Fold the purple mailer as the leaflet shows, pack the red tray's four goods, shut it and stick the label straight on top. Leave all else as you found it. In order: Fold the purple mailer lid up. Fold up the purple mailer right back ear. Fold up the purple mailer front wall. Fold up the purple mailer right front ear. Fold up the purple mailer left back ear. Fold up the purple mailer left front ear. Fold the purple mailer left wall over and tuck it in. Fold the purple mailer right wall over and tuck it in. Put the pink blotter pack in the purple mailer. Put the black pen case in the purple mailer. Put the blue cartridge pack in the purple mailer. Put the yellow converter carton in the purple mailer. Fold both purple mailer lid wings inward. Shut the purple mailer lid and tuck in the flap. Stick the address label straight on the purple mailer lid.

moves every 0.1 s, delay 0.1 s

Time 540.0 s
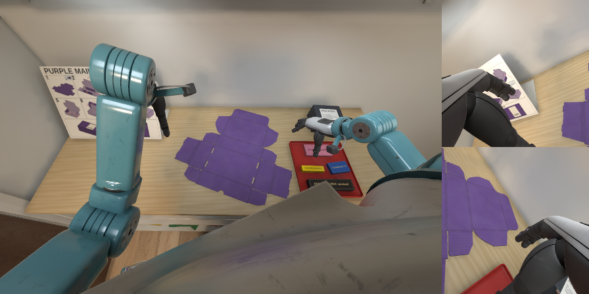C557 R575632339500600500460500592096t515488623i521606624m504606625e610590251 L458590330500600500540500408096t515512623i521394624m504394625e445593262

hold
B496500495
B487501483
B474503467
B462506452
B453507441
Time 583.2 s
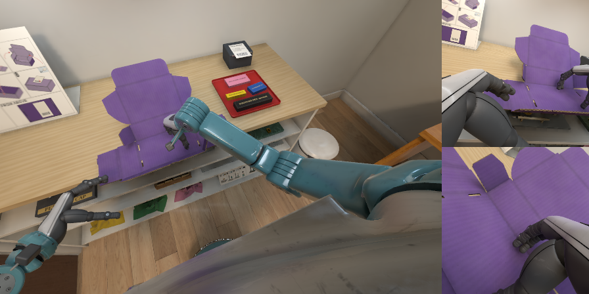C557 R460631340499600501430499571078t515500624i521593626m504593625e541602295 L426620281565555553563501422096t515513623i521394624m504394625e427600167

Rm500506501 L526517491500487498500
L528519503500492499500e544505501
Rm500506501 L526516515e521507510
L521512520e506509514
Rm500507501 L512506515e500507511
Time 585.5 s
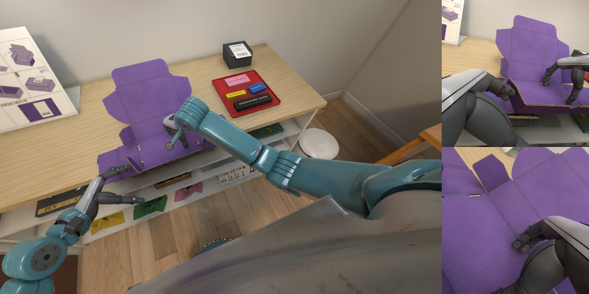C557 R459631340499600501429499571073t515503624i521590626m504592625e541602295 L437621296572557540549500413096t515513623i520395624m504394625e419606184

Rt500501500m500501500 L514500508500517501500
Ri500502500 L494497497499511503500
Rt500500501 L472492488498504505500t500499500m500501500
L466492485498498503500i501495498
Rt500499500 L473496486498494500500t500498501i500498500m500502500
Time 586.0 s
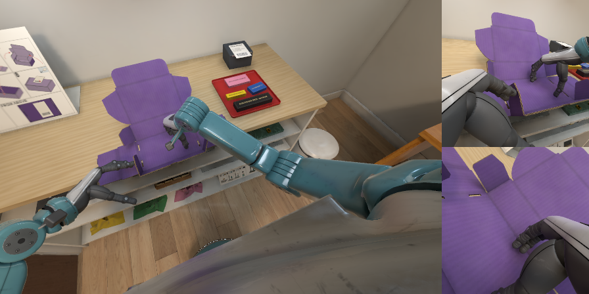C557 R459631340500600500429500571074t515503625i521591626m504592625e541602295 L432618293574562527535500406096t515511623i522398625m504394625e406599185

Ri500502500 L482502489498489495500
L489507490499486492500t500498501i499501500m500503500
L492510491499484490500
L493510491499484490500t500497501i500503501m500502500
Rt501498500 L493509491500484490500t500495501i500503501
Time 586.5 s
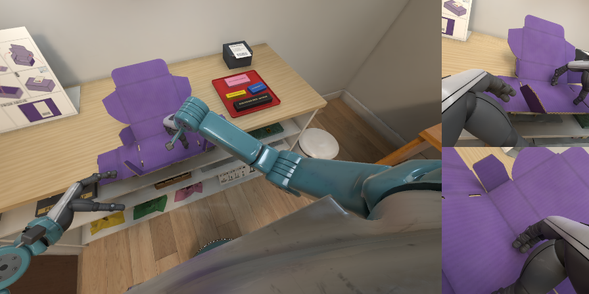C557 R459631340499600500429499571074t515503624i521591626m504592625e541602295 L425621288573552544556491418096t515509624i521398625m504397625e415599175

L493510491500485490500t500491502i500506501m500501500
L493511492499485489500t500499500i500501500
L494514494500485489500t500495501i500504501m500503500
L495520499501486488500t500503499i500498499m500502500
L496526503502488487500t500498500i500501500
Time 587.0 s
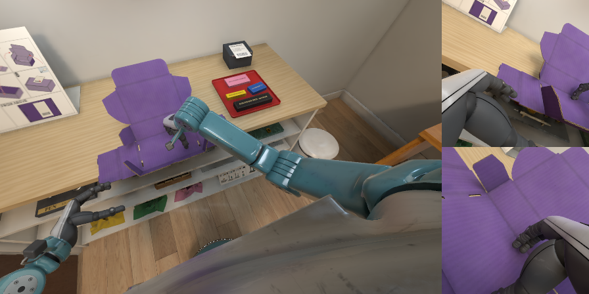C557 R459631340499600500429499571074t515503624i521591626m504592625e541602295 L421627285567537564573478436087t515503625i521403626m504400625e430602169

L497526506503489488500t500503499i500497499
L497523509503490490500
L496513516501494493500
L495503521500498498500
L496491518499500503500t500501500
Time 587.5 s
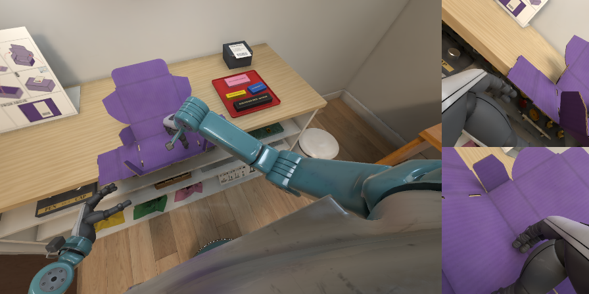C557 R459631340499600500429499571074t515502624i521591626m504592625e541602295 L419635291563524574577469445091t515505624i521400625m504400625e434606176

L497482510499502506500
L497473505499505509500
L498468504500508512500
L503465507500511513500e483500507
L510466510501512514500i501500500
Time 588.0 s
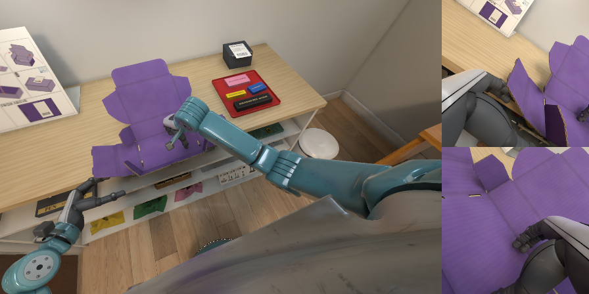C557 R459631340499600500429499571074t515502624i521591626m504592625e541602295 L419621295565536567575482437092t515506624i520400625m504400625e430607179

L518469511501513514500
L524473512502513514500
L529479514503512514500i501501500
L529487513503510513500
L509501503504503512500
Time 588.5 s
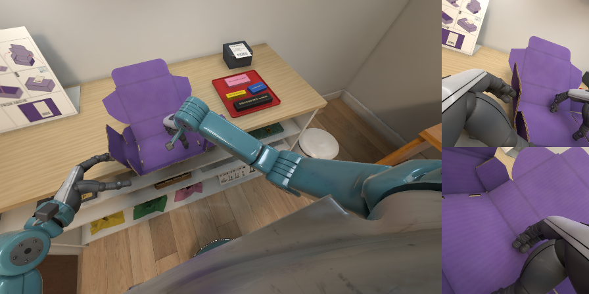C557 R459631340499600500429499571074t515502624i521591626m504592625e541602295 L432609301566552554562502422092t515506624i521400625m504400625e425609187

L485514492506495510500
L472522486507491509500
L472523486506490509500
L477520488503490510500
L483517489499489510500
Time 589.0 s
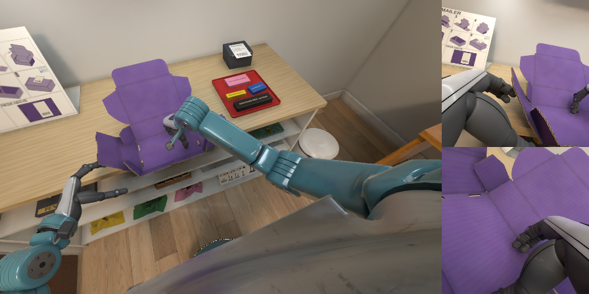C557 R459631340499600500429499571074t515502624i521591626m504592625e541602295 L420619295548557567570521432091t515506624i521401625m504400625e430606176

L485516489498489510500
L487515489498489510500
L491511493498493506500
hold
hold
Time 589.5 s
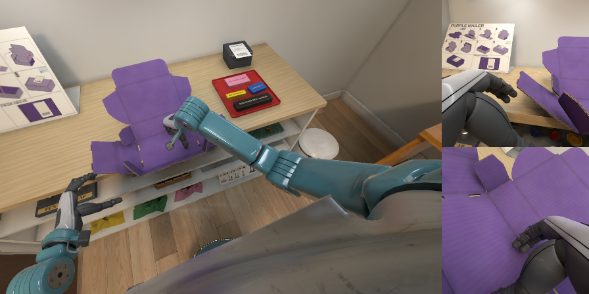C557 R459631340499600500429499571074t515502624i521591626m504592625e541602295 L414625291530564571576529442091t515506624i522401625m504400625e442607175

hold
hold
hold
L500500501
L501499501
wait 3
R501488499t500498500m500501500e506492513
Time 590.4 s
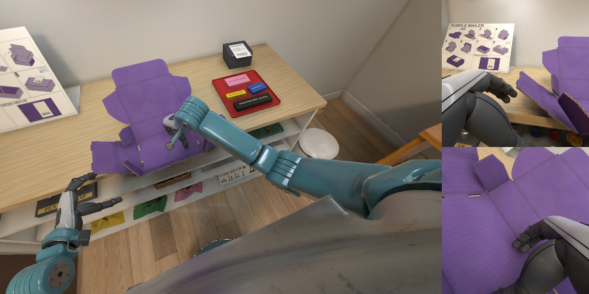C557 R459631340499600500429499571074t515502624i521591626m504592625e541602295 L414624291530564571576528442091t515506624i522401625m504400625e442607175

R502471500499501500500i500503499e510483527
R506464506498503505500t500495500i501505500m500504501e515482528
R512472511496505509500t500497500i500503500m500503501e520488519
R515479515494507512500t500495500i500504500m500505500e522495509
R516483517493508514500
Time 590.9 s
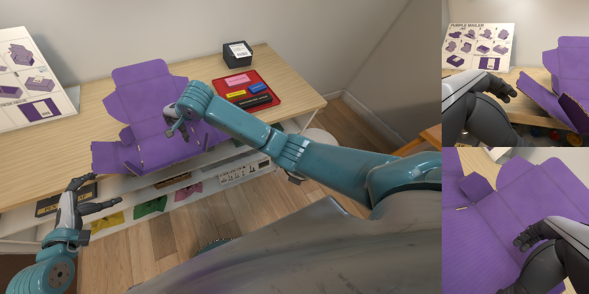C557 R463618343491600496433497575084t515498624i521596626m504596626e550595305 L415624291530564571576528442091t515506624i522401625m504400625e442607175

R517485517493508514500i500503500
R519485517493508514500t500498500m500502500
R519485517493509514500
R519488518494509515500
R522499519495509515500
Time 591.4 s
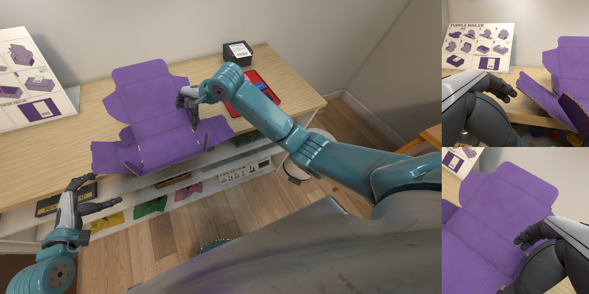C557 R471609352465593487447492585091t515494624i521599626m504600625e559597303 L414624291530564571576528442091t515506624i522401625m504400625e442607175

R527511519496509515500
R530517519497509515500
R529519518498509515500
R523521516498509513500
R515525511499507510500
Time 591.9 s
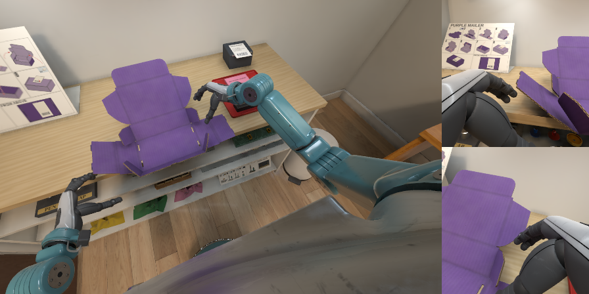C557 R484615362439578489465486593091t515494624i521599626m504600625e571602293 L414624291530564571576528442091t515506624i522401625m504400625e442607175

R500531502499504506500
R488534495
R486530494
R491523496500499500500
R493514497499492501500
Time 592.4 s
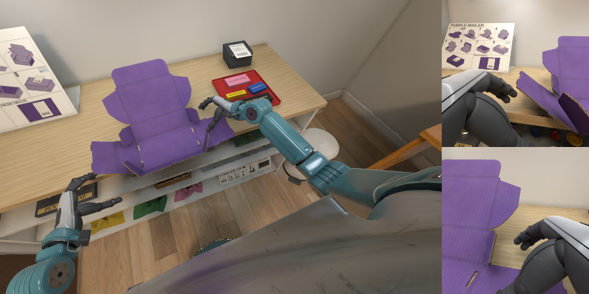C557 R482629362432573491471484594092t517493624i521599626m504600625e568605289 L415625291530564571576528442091t515506624i522401625m504400625e443607175

R492512497499485502500
R491510497499482503500t493501500
R493509497499483504500t490501500
R495508497500488503500t488502500 Le487497495
Rt486501500 Le474493492
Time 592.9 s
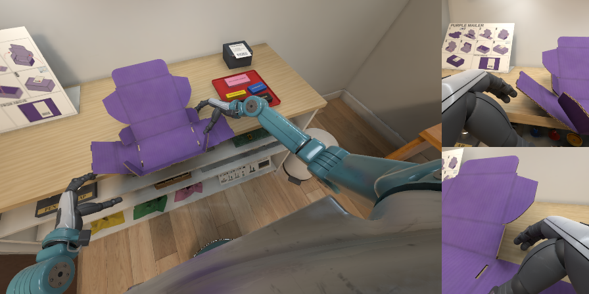C557 R479631361433568471449486585091t524493625i521599626m504600625e567599299 L414625291530564571576528442091t515506624i522401625m504400625e440606174

Rt485501499 Le469491491
Rt483502499 Le469491493
Rt482501498 Le470490495
Rt480502498 Le471490497
Rt479502498 Le472489498
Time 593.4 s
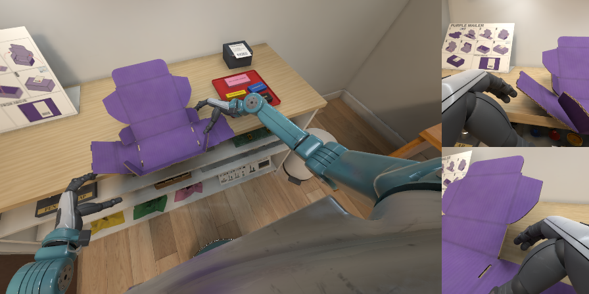C557 R478631361433567469447486584091t523493624i521599626m504600625e567599299 L414625291530564571576529442091t515506624i522401625m504400625e425601171

Rt478503498 Le472488500
Rt477503498 Le471487501
R500508499502497500500t476503498 Le476489502
R497509498502489501500t476504498 L500500501500499500500
R495509498502483503500t475504498 L502500502500498500500
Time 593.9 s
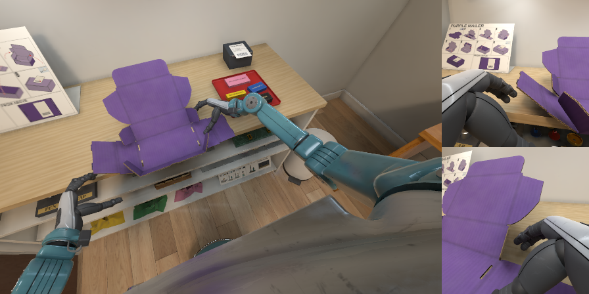C557 R478630361433567467445487583092t520493624i521599626m504600625e565598301 L414625291530564571576529442091t515506624i522401625m504400625e413596171

R494509496502480504500t474504498 L504499502501496501500
R495509496504482504500t473504497 L508495504502494504500e524513502
R498508495506487504500t472504497i501500500 L514490508504494510500e533517505
R500507496507492504500t471504496 L518485512506496515500e540518508
R501507496508494505500t470504496 L520483513506497517500i499500500e543517510
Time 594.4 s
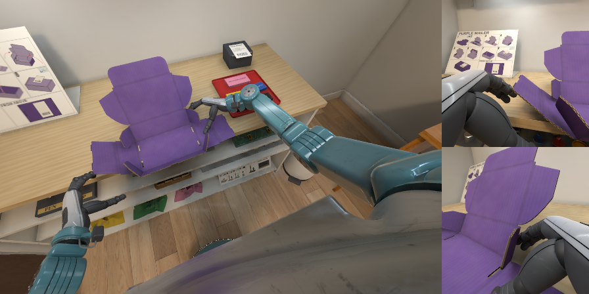C557 R475630359440563450427482566090t521495625i520600625m504600625e556594308 L418621293517563576577539450091t515506624i522400625m504400625e427603173

R501507496509494507500i502500500 L523485515505496517500e546516514
R501507495512493509500t469503495 L527488519503494516500e546515520
R501506494515491511500t468503495 L530492523501495514500e530512525
R501507493516490511500t467503494i502500500 L528498524499502511500e502509524
R500509494514492509500t466501494 L520502524496507508500e486507523
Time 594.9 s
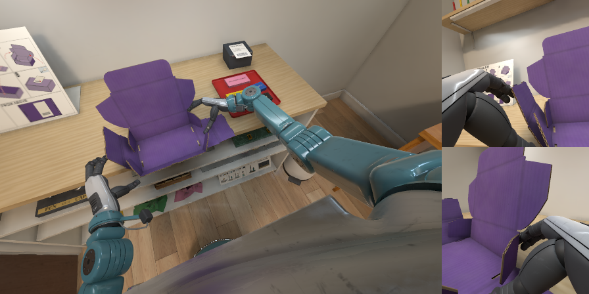C557 R475628358437561452424465555089t522496625i521600625m504600625e554594308 L431615303494560580566562458092t515506624i520400625m504400625e443610184

R500511496510495506500 L507501523493503502500i501500501e484507527
R499512497t465499494 L499499523491498498500e481506532
L496499523489498497500e479505535
Rt465498494i502499500 L495500522488499497500t501498500i501502500e483503535
Rt465497494 L496501521487502499500i501500500
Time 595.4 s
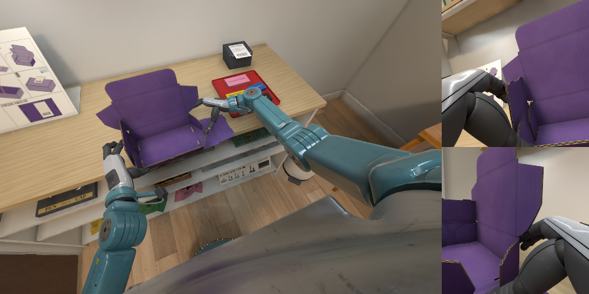C557 R475627357436561453424458549089t522496624i521600625m504600625e553593309 L433615314495571570564556448094t514508624i521399626m504400625e434613200

Rt465497493 L499501519486505500500t502494502m500502500
Rt464496493 L500501515486509501500t502491502i500502500e487498526
Rt464496493 L501501511489509501500t502492502i500502501e488498519
Rt465495493i501499501 L501501506494505500500t502492501i500503501m500502500
Rt465494492i501498501 Lt502495501i501502501m500501500
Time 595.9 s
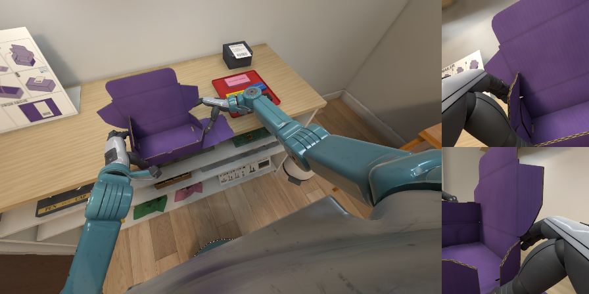C557 R475627358436561453424458549089t522496625i521601625m504600625e553593309 L433615320500584554557544430091t513505624i520399625m504401625e428612212

Rt466494492 Lt502497501
Rt466493492 Li501501500m500499500
Rt465493492i501497501 L500502504497501500500t502499500
Rt466493492i501497501 L500503507490503503500t502496500i501502500
L501505510484504506500t502494501i501502501m500501500
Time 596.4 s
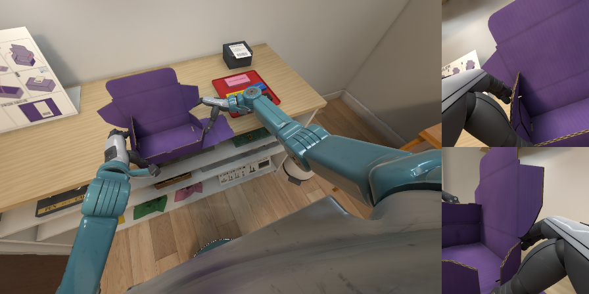C557 R475626358436561453424457549090t521495625i521601625m504600625e553593309 L433615320500586551556542428090t514505624i520400626m504402625e427612215

Rt465493491i502496501 L501506511482504507500
L501507510481503507500t501495501i501499499e493491535
L502507509481502507500t501498501i501499500m500499500e487486537
L501508509482501507500i501498499e484483537
Rt466493491 L501509508482503505500t501499500e486483534
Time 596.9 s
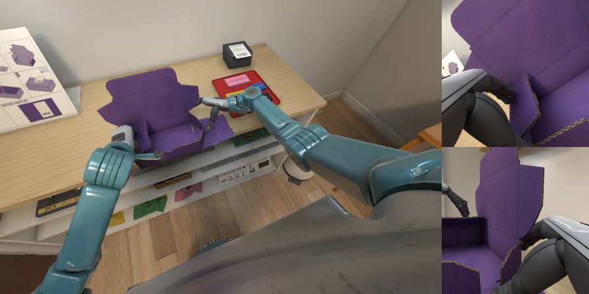C557 R475626358435561453424457549090t521495625i521600625m504600625e553593309 L434617323490597522547524415089t514505625i520401626m504402625e422606233

L501509506483507501500
Rt467493491 L502511502486511496500t501499500
Rt469492492 L503513496490514493500t500501500i501496499m502497501
Rt466493491 L503514489493517492500t500502500m502498502
Ri502496500 L501514486495519492500t500501500i501496498
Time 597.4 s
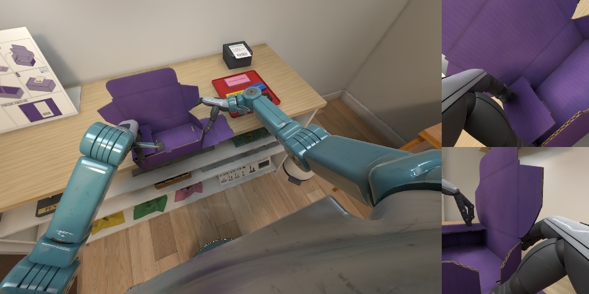C557 R474626358435561454424457550090t521495625i521600625m504600625e553593309 L435617323491599506531509405094t515507624i521402626m501396623e416602237

Rt466492491 L497513491497519493500i500498499m503506503
Rt467492491 L493509497498519496500t500499500i500499499
Rt467492492i502496501 L490506500499519498500t500495501m500504501
Rt468492492 L489505501499519498500t500490502i500499500m499504501
Rt469491492 L489505501499519499500t500484503i500503501m499506501
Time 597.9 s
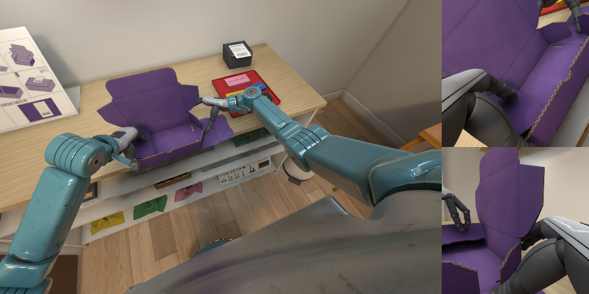C557 R475626357436561453424457549090t522495625i521600625m504600625e553593308 L433620319499600507497507400091t515506625i521403627m505396625e406600229

Rt469491492 L490504502500519499500t500483502i500505501m499507501
L491505503500518499500t500479501i500511502m500509501
Ri502496502 L492505504500516499500t500487500i500508501
Rt469491492 L493504505500515499500t501485498i500510501m500509500
L495504505499514499500t500496499i500503500m500506500
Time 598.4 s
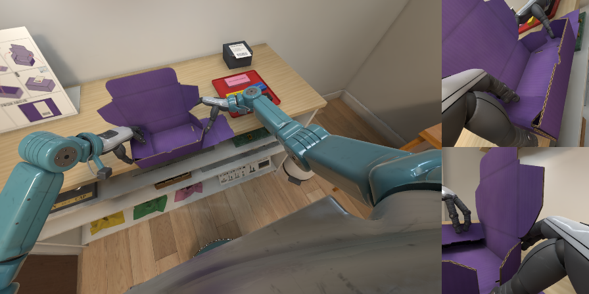C557 R475626358436561454424457549090t522495625i521600625m504600625e553593308 L430620320502600509464509407059t515481627i521413629m504402626e399594229

Ri501496501 L495503506499513499500t500499499m500505500
Rt469490492 L495503506500513499500t500504500i500499499m500503500
Rt470490492 L496504507500513499500t500509500i500498499m500503500
L496504507500513500500t500512499i500498498m500505500
L496503507500514500500t499513499i500496498m500506500
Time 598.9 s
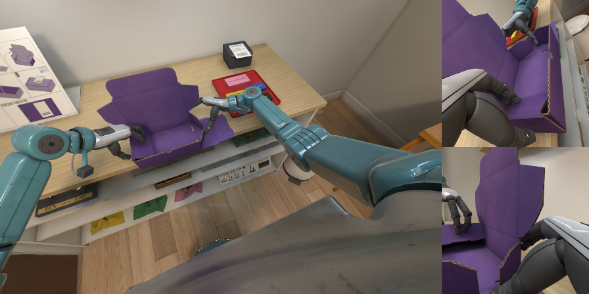C557 R475626358435561454424457549090t522494625i521600626m504600625e553593308 L428621323506600508442510419057t516482626i521414628m505407625e397591233

L497503507500513500500t499506499i500502498m499509500
L498503506500512500500m499509499
Rt471490492 L498503506499511500500t500498499i500498499m499499500
Ri501496500 L499503506499509500500t500497500i500501500
Rt472490493 L500503505500508500500t500497500i500504500
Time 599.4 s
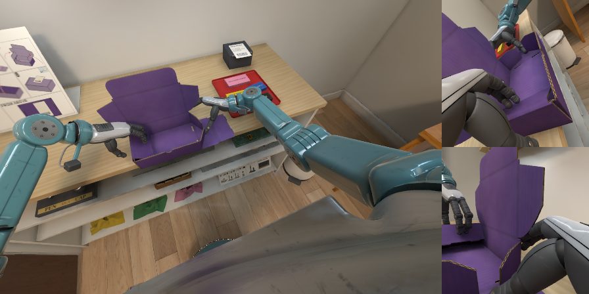C557 R475626358435561454424457549090t522494625i521600626m504600625e553593308 L427622325508599507425511434062t515490625i521414626m504412625e397587240

L501502505500507500500t500496500i500505500m500498500
Rt473489493 L501502505499507500500i500499500
R502515495504498501500t472489493 L501502505499508501500t500497500
Rt471490493i501497501 L501503505499508501500t500497500
Rt469490492 L501503505500507501500t500497500
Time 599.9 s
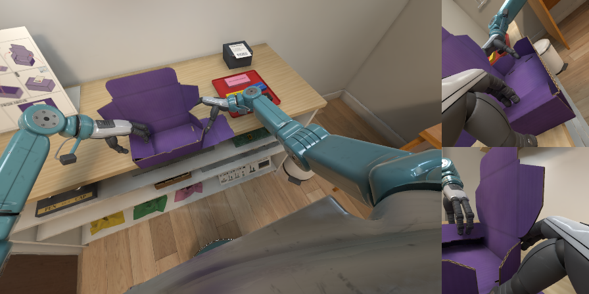C557 R475626358436561454424457549090t523495625i522599625m504600625e553593309 L427622327508599506417510446059t515485625i521414626m504409625e399585245

Rt469489492 L501503505500506501500t500493500
Rt468489491i500497501 L500506505498505503500t500497500
L498510504497503504500t500494500
Rt467489491 L498511503497502504500t500498500
Rt468489491 L498509502498502504500t500493500
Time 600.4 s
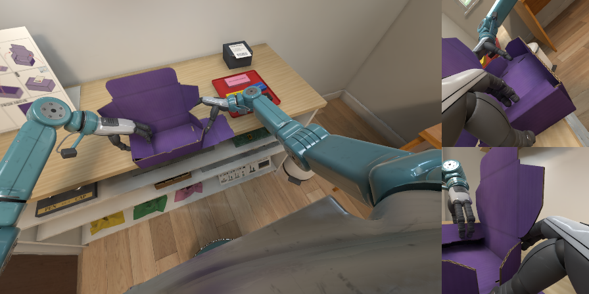C557 R474626358436561453424457549090t522495625i521600625m504600625e553593308 L427625329505600503412505453053t515479625i521414626m504409625e401583250

Rt469489491 L499508502498502504500t500501500i500501500m500501500
Rt468489491 L499508502498502503500t500497499i500504500m500503500
L499505502499501502500t500498499
Rt469489491 Lt500496499i500505500m500503500
Lt500497499i500504500m500502500
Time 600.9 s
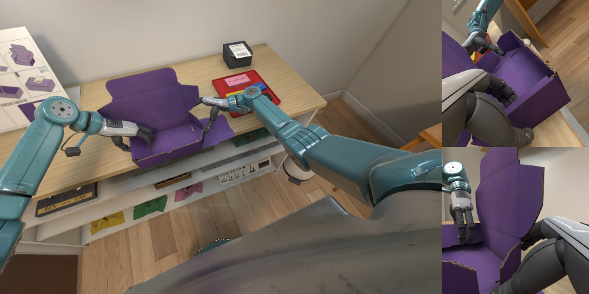C557 R474626358436561453424457549090t522494625i521600625m504600625e553593308 L427627329500600500410500456047t516475624i521415625m504412625e402583251

Ri501497501 Li500504500m500502500
Lt500498500i500504500m500502500
Rt470488491
Li500504500
Rt471488491 Lt500498500i500505500m500502500
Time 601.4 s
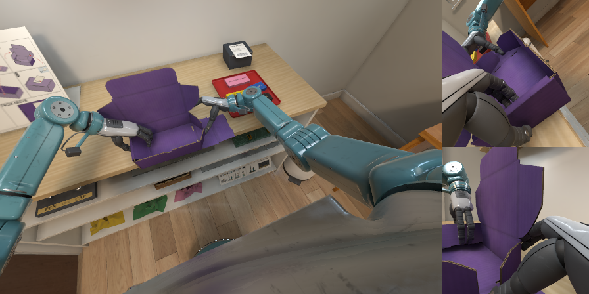C557 R474626358436561453424457549091t522494625i521600625m504600625e553593308 L427627329500600500410500456041t516472624i521417626m504414625e402583251

Ri502497501
Rt469489491
Rt468489491 Lt500498500i499505500m500502500
hold
Rt469488491 L499501501501500498500
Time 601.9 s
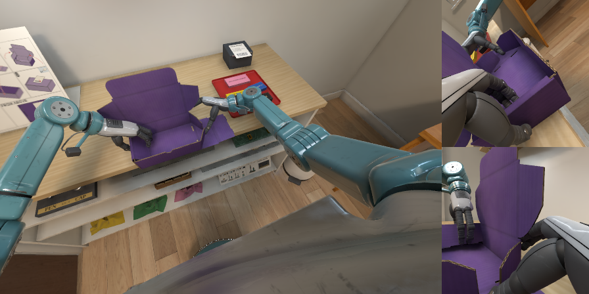C557 R474626358436561454424457549091t522494625i521600626m504600625e553593308 L427627329500600500410500456038t516470624i521419626m504416625e402583251

R502515495t471488491 L498501501503500494500t500498499i500505499m500502499
L497501500504500491500t500497499
L496501500505500489500m500501500
L496500500505500489500
Rt470488491i501496500 L497500500505500489500i500504500
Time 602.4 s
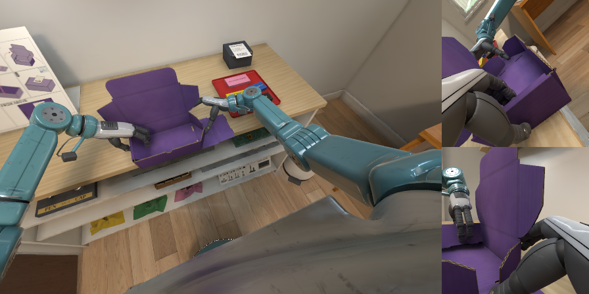C557 R474626358436561454424457549091t523494625i522600626m504600625e553593308 L426627329514599507411515456034t516468623i521421625m504418625e401585248

Rt471488491 L497500500505501489500m500501500
Rt472489492 L497501500504501490500t500497500i500505500
Ri500497501 L497501501503500492500t500496500i500506500m500502500
Rt473490492 L498501501502500495500t500495499i500507499m500502500
Rt474490493 Lt500494499i499508499m500503500
